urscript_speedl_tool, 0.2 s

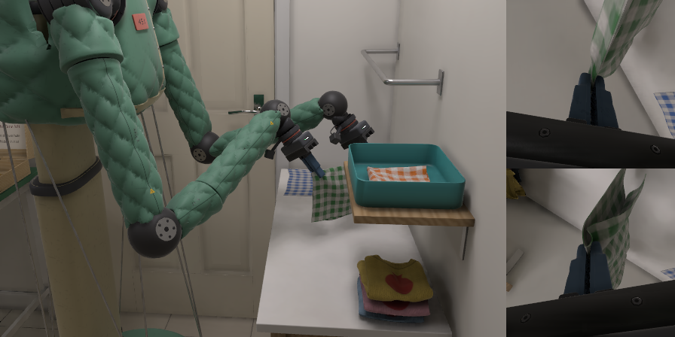R 178 501 1318, 59 78 -20, -42 50 76, 2. L 354 498 1416, 59 78 -19, -42 50 76, 3. Base. Camera 1477, -1 34 94, 100 2 0

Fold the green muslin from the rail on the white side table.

speedl(in_tool([0.006, 0.022, 0.012, 0.02, -0.01, -0.01]), a=5) # right
rq_move(255) # right
speedl(in_tool([0.007, 0.024, 0.013, 0.04, 0.00, -0.02]), a=5) # left
rq_move(242) # left
set_base([0.000, 0.000, 0.00])
